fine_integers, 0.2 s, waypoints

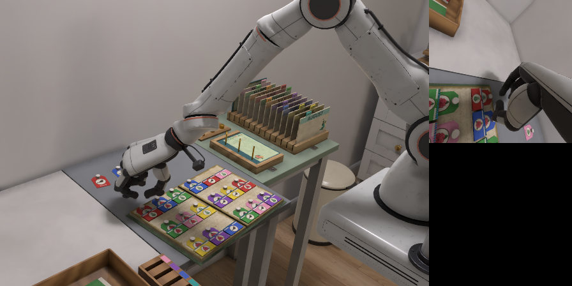R 632 325 35, 18 -10 -98, 53 85 1, 3, tips 24 49 155, 25 84 157, 9 62 96, -14 59 85, -31 58 77. Base. Camera -253 1001 825, 60 -64 -48, -69 -72 9
63183,32522,3472,8164,28183,-682,286,2392,4915,15456,2535,8432,15664,934,6230,9647,-1416,5888,8515,-3121,5763,7699,0,0,0

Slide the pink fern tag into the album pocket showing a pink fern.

66906,30309,3947,7945,28258,-417,285,2379,4954,15459,2529,8431,15655,857,6251,10312,-1416,5888,9015,-3121,5764,8099,-8,2,2
